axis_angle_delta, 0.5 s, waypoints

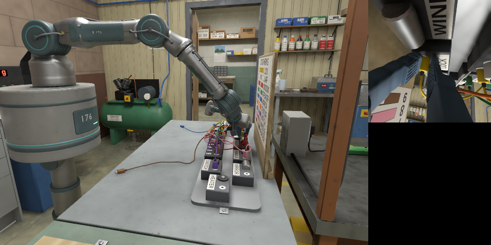R 767 272 924, 23 68 -69, -93 37 6, 15. Base. Camera 735 -749 1237, -22 94 -25, 97 22 -2

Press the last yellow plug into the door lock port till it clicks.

position: -0.1 -0.2 0.3; rotation: -0.37 0.81 -0.45 0.1; gripper: 3.0
base: 0.0 0.0 0.0
